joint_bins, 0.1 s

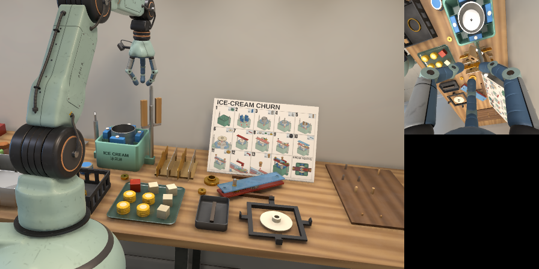R joints 16 21 72 3 79 39, 514 -146 352, 0 0 -100, 56 -83 0, 31, tips 0 -24 146, 20 12 146, -20 12 147. Torso joints 261. Base. Camera -745 -294 679, 92 -6 -39, -4 -100 5

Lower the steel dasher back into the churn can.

131 133 119 128 131 125 56 128 128 128 128 128 128 128 128 128 128 128 128 128
